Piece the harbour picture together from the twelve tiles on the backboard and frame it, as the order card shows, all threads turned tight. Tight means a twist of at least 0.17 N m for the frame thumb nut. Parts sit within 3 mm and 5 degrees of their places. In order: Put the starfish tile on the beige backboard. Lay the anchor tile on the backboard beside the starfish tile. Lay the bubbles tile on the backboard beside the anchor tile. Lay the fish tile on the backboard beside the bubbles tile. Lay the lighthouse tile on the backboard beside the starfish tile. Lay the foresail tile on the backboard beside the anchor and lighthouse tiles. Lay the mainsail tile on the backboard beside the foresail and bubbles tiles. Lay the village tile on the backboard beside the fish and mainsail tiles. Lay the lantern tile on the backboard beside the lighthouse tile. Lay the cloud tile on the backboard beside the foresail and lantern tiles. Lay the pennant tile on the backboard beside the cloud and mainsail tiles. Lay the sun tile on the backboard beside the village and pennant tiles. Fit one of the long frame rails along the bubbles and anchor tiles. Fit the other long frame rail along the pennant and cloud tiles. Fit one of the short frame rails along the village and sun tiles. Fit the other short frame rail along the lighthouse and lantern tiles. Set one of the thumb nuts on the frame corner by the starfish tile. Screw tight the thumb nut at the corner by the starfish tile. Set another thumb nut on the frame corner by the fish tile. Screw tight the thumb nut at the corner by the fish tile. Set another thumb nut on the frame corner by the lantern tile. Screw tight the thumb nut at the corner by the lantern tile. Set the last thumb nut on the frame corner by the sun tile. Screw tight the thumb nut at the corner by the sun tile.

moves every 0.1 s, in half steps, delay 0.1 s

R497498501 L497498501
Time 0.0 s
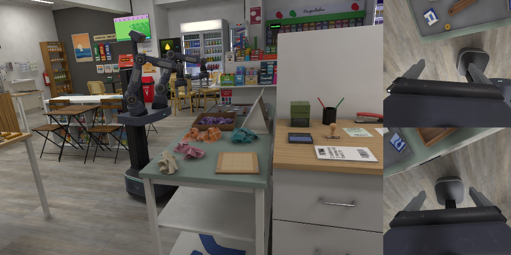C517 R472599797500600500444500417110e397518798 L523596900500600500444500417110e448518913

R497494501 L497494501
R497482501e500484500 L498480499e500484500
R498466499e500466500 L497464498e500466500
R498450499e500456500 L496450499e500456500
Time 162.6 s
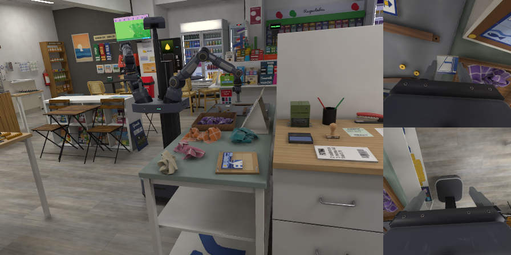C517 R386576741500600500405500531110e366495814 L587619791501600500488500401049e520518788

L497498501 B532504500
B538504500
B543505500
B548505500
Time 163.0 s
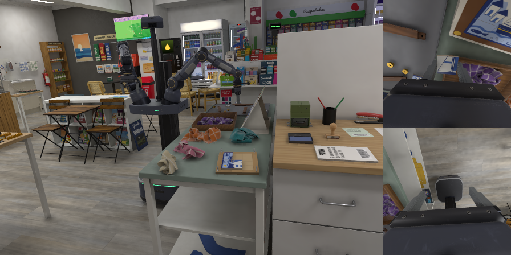C517 R382576725500600500405500531110e362495797 L584619775501600500488500401049e517518770

B553506500
B557506501
B561507501
B566507500
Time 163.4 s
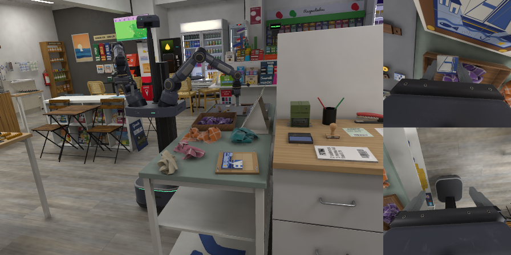C517 R378576701500600500405500531110e357495774 L579619752501600500489500401049e512518747

B568508500
B570508500
B572508500
B573508500
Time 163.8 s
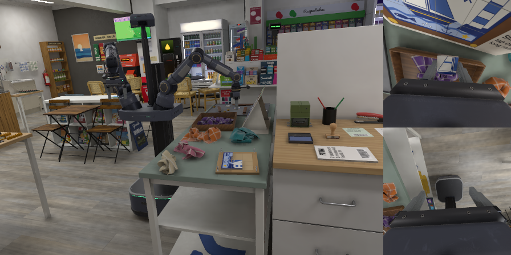C517 R372576675500600500405500531110e353495752 L574619726501600500489500401049e508518725

B576508500
B574508500
B574508500
B573509501
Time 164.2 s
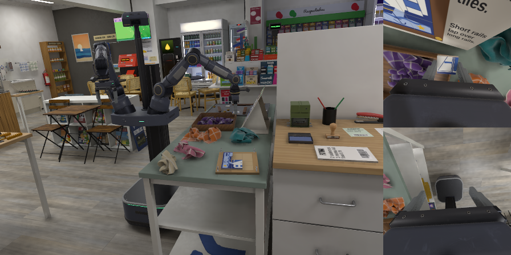C517 R365576641500600500405500531110e345495713 L566619691501600500489500401049e499518687

B572508501
B570508500
B568507500
B565507500
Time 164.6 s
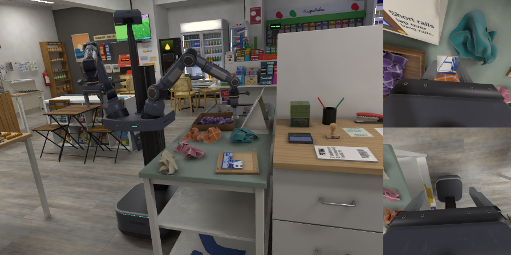C517 R359576611500600500405500531110e339495683 L560619662501600500489500401049e494518657

B559507500
L500498507 B557507500
B551506500
B546505500
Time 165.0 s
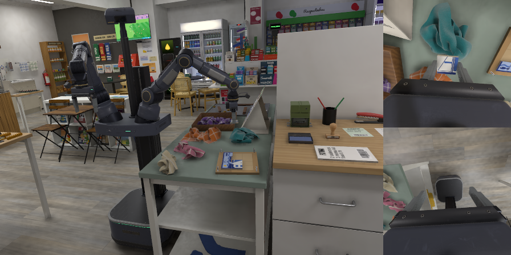C517 R355576590500600500405500531110e335495665 L556619640501600500489500401049e490518639

B541504500
B535504500
B530503500
B523503500
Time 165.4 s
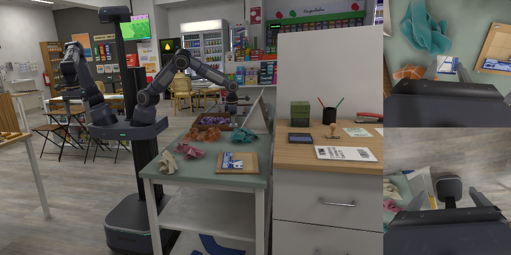C517 R351576573500600500405500531110e331495648 L553619624501600500489500401049e486518621

B517502500
B510501500
hold
hold
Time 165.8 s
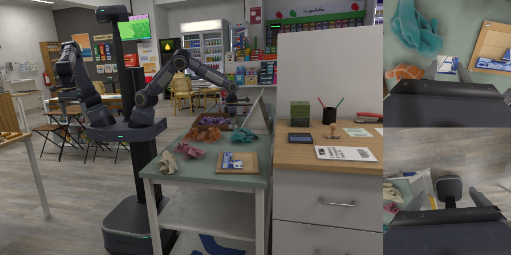C517 R350576567500600500405500531110e330495640 L551619618501600500489500401049e485518613

hold
hold
hold
hold
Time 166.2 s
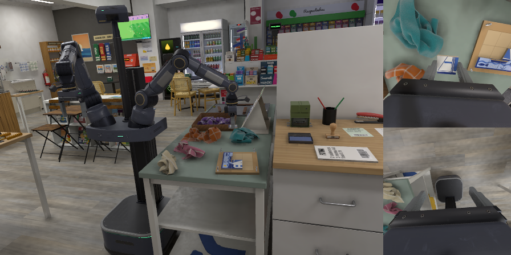C517 R350576567500600500405500531110e330495640 L551619618501600500489500401049e485518613

hold
L498498499
L498498489
L499502470
L499506448500502500500
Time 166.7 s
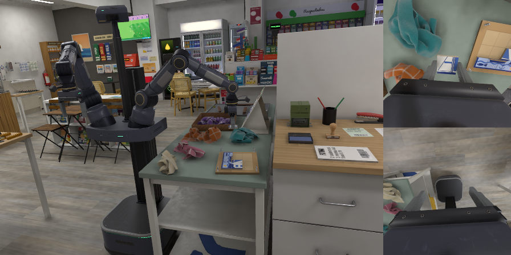C517 R350576567500600500405500531110e330495640 L551619616501600500489500401049e484518613

L497512423500504500500
L497520408500504500500
L496528398
L497536397498502499500
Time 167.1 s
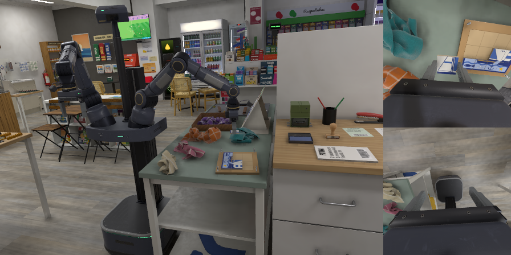C517 R350576567500600500405500531110e330495640 L551624596500600500487500401049e484524605

L497544397498504499500
L498550400
L497546416500504500500
L499538434
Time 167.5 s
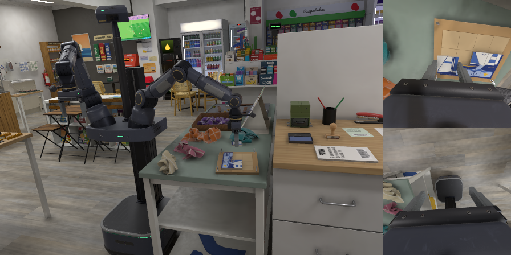C517 R350576567500600500405500531110e330495640 L551633577501600500485500401049e485532597

L499524463
L500512483
L499502494
hold
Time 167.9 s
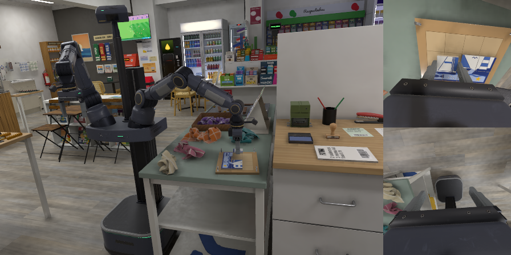C517 R350576567500600500405500531110e330495640 L551638569501600500484500401049e486540593

hold
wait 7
L498500503
L498502503
L498510503
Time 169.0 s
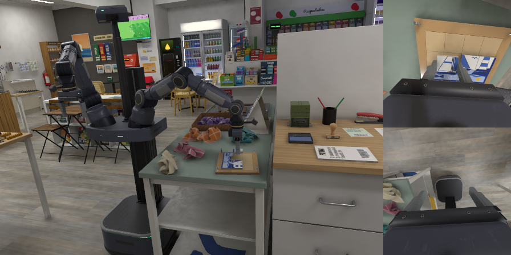C517 R350576567500600500405500531110e330495640 L550638569501600500484500401049e486540593

L499518504
L501526503
L499526502
L496520502
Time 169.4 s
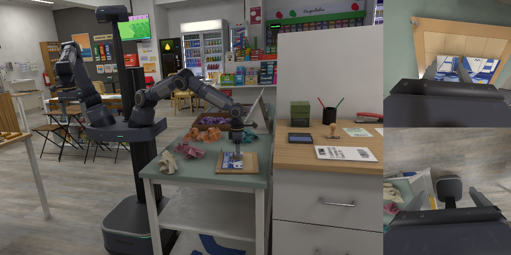C517 R350576567500600500405500531110e330495640 L551643569500600500484500401049e487542592

L495512504
L495506504
hold
L497500501
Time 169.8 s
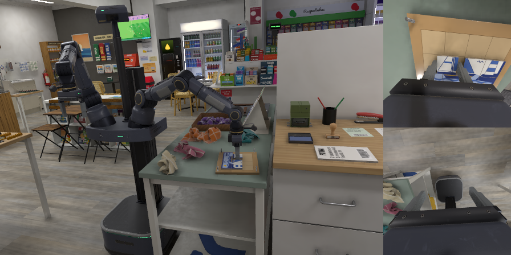C517 R350576567500600500405500531110e330495640 L550646570501600500484500401049e487544592

hold
hold
L499498504
hold
hold
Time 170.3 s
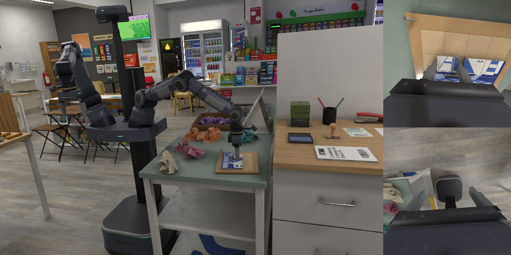C517 R350576567500600500405500531110e330495640 L550646569501600500484500401049e487544592

L499496502500500500510
L499498502500500500508
L499498502
hold
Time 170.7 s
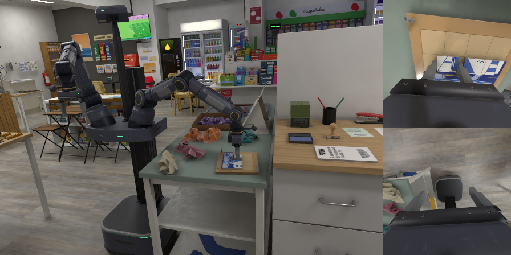C517 R350576567500600500405500531110e330495640 L550646570500600500484500401057e487544592

hold
L499496502497500501500
L499494502492502502500
L498492503484502502500
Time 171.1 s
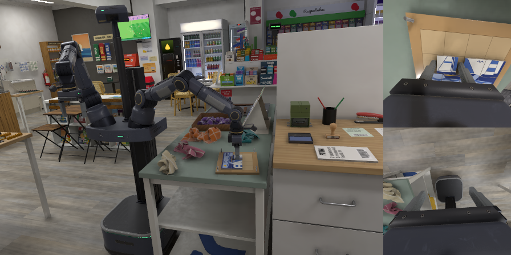C517 R350576567500600500405500531110e330495640 L550646570500600498483498401057e488544593

L498490503479500503500
L499490502481500504500
L500492500486500503500
L497496498
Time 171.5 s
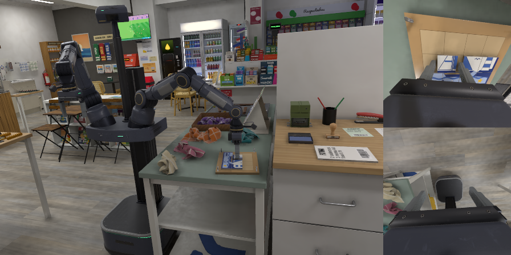C517 R350576567500600500405500531110e330495640 L550644569498599485483485403057e490540598

L496498495
L496498488
L497498486
L496498488
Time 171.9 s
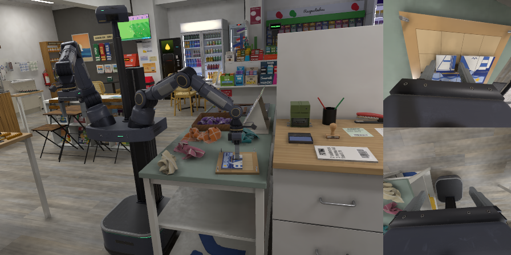C517 R350576567500600500405500531110e330495640 L549644567498599484483484403057e490541597

L495498489
L496498492
L498498496
hold
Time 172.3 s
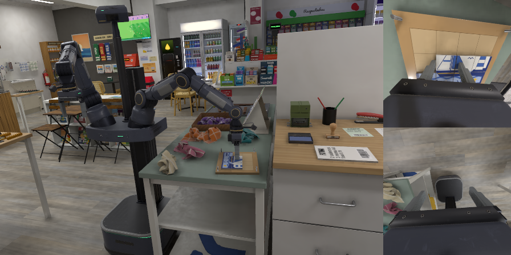C517 R350576567500600500405500531110e330495640 L549644565498599485483484403057e490541596

hold
hold
L498494503
L499490504504500501500
L499480504511500498500
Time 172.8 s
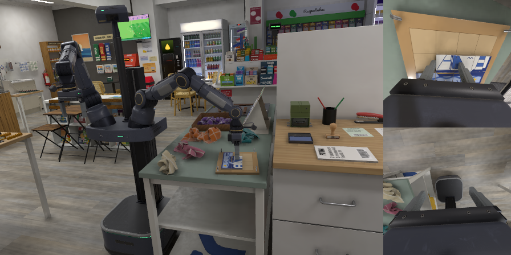C517 R350576567500600500405500531110e330495640 L549644565498599486483485402057e489541596

L498472506517500497500
L497466512518504495500
L494466523517510497500
L481460543511524498500
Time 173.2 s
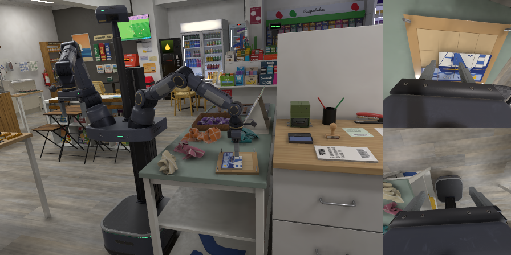C517 R350576567500600500405500531110e330495640 L549639567500600496481496402057e486539594

L470454562504540498500
L460448584500554500500
L455446595500564500500
L451448602500568500500
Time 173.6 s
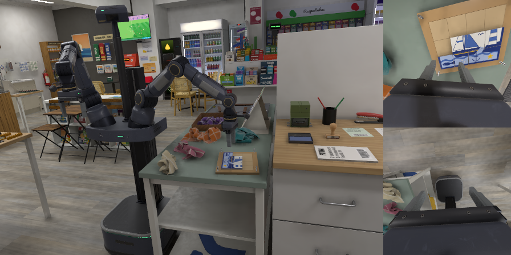C517 R350576567500600500405500531110e330495640 L541628583501600499446500416057e481522603

L450454599500568500500
L459466586502556501500
L467474570502546501500
L479484546502530501500
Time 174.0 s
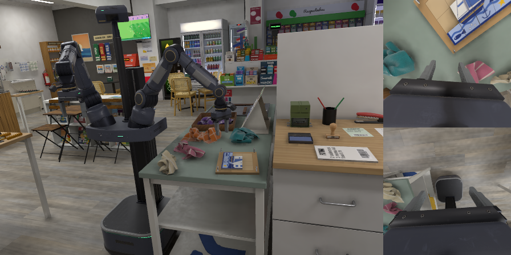C517 R350576567500600500405500531110e330495640 L532620601500600499416500445057e475509615

L489492524500516500500
L496496509500506500500
L498498503
hold
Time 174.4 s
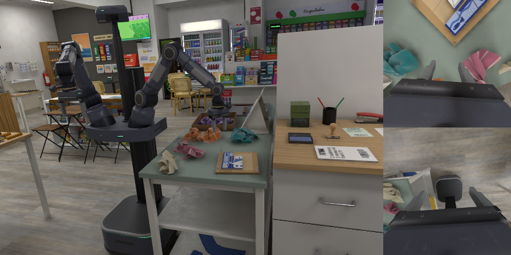C517 R350576567500600500405500531110e330495640 L531619604500600500412500452057e474507617

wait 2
B497500500
B491499500
B484498500
B478497500
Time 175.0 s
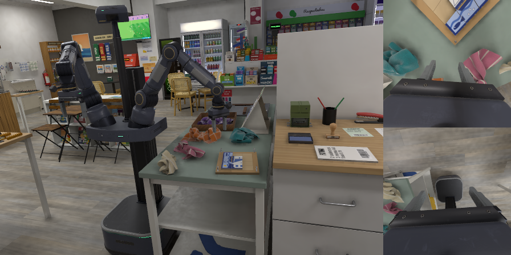C517 R350576568500600500405500531110e330495641 L531619605500600500412500452057e475507619

B471497500
B465496500
B459496500
B454495500
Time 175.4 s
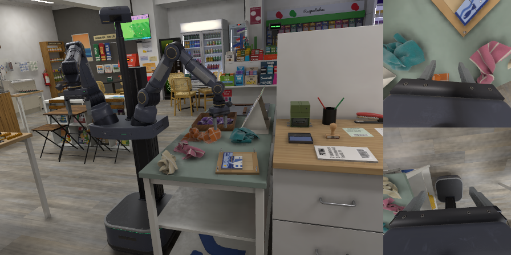C517 R353576580500600500405500531110e332495653 L534619617500600500412500452057e477507630

B448494500
B444493500
B439493500
B437493500
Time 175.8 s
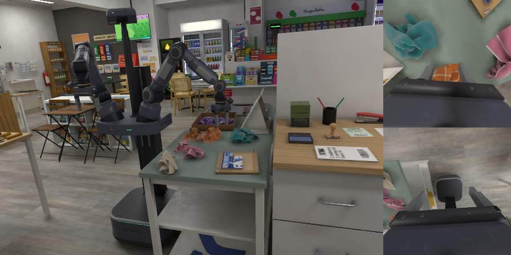C517 R357576601500600500405500531110e337495674 L538619638500600500412500452057e481507651

B433493500
B430493499
B429492499
B426492500
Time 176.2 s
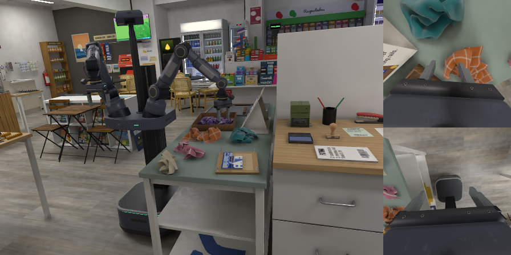C517 R364576633500600500405500531110e344495709 L544619669500600500412500452057e488507686

B426492500
B427492500
B426491500
B427491500
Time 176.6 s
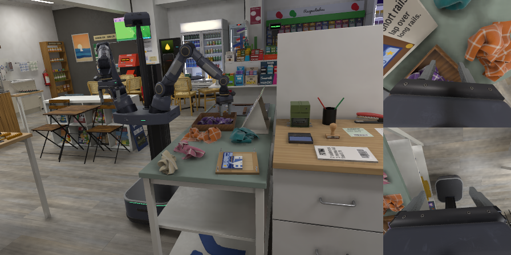C517 R369576660500600500405500531110e349495733 L550619696500600500412500452057e493507710

B426492500
B429492500
B433493500
B434493500
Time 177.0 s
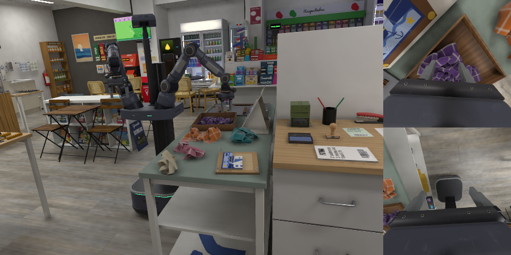C517 R375575691500600500405500531110e355495763 L556619727500600500412500452057e499507740

B439493500
B442493500
B449494500
B453495500
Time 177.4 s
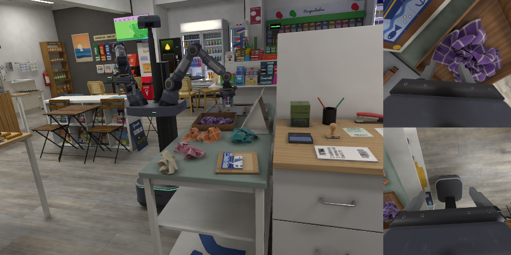C517 R381576719500600500405500531110e361495794 L562619756500600500412500452057e506507771

B459496500
B463496500
B470496500
B476497500
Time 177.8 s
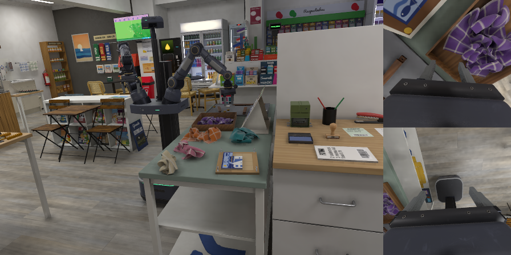C517 R385576736500600500405500531110e365495810 L566619772500600500412500452057e509507787

B483498500
B489499500
hold
hold
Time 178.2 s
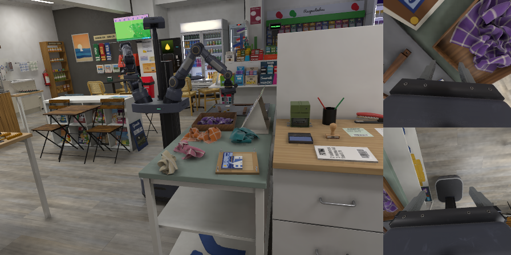C517 R386576742500600500405500531110e366495815 L567619779500600500412500452057e510507792

hold
hold
hold
L497498508500504500500
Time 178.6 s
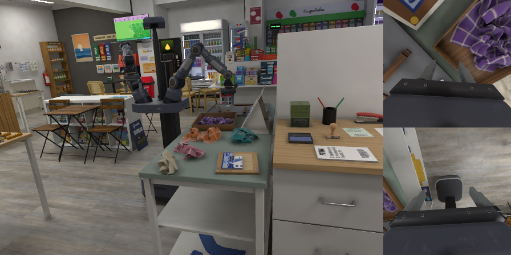C517 R386576742500600500405500531110e366495815 L567619778500600500412500452057e510507792

L493500517500510500500
L483504539500522500500
L472512563500538500500
L463522586498552499500
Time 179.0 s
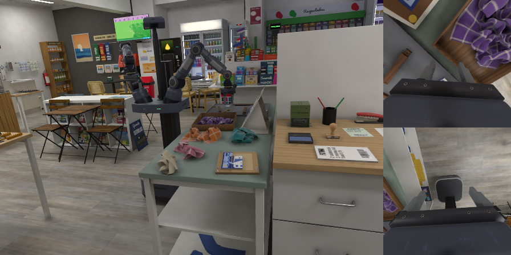C517 R386576742500600500405500531110e366495815 L565620784500600500407500462057e509506795

L456534601500562500500
L453544608500568500500
L454554607500568500500
L462554592500558500500
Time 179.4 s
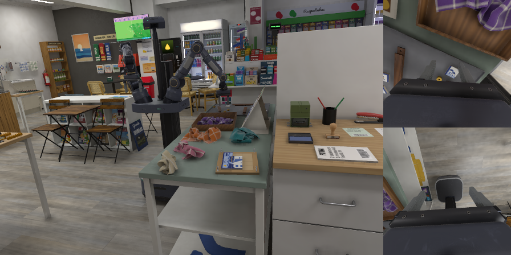C517 R386576742500600500405500531110e366495815 L556628804500600499400500506057e512505803

L466550579500550500500
L476534549500534500500
L488518525501518498500
hold
